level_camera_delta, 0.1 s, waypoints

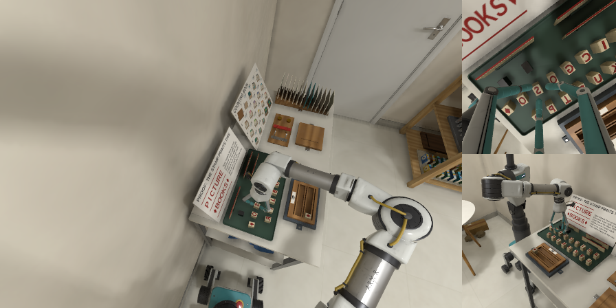R 119 886 305, 3 100 6, 99 -3 10, 33, tips 0 -23 199, 20 11 200, -20 12 200. Camera 938, 0 84 54, 100 0 0

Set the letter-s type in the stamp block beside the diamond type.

R500516500501499500500t500500500i500500500m500499500
